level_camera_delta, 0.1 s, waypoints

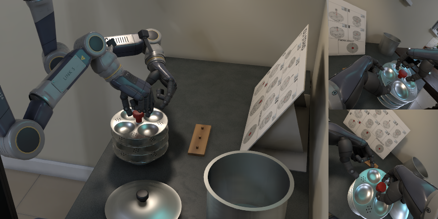R -90 734 1090, 0 100 0, 99 0 -15, 22, tips 16 20 124, 15 71 125, 6 44 74, -10 41 66, -21 40 60. L -54 747 1163, -42 50 -75, -87 1 49, 34, tips 15 -13 124, 15 -80 125, 6 -44 74, -10 -41 66, -21 -39 60. Base. Camera 884, -1 55 83, 100 3 0

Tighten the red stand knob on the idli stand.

R500500500500501500496t500503500i500497500m500500500l501499500 L500501499501500500499t500500500i500499500m499500500r500500499l500500500 B500500500
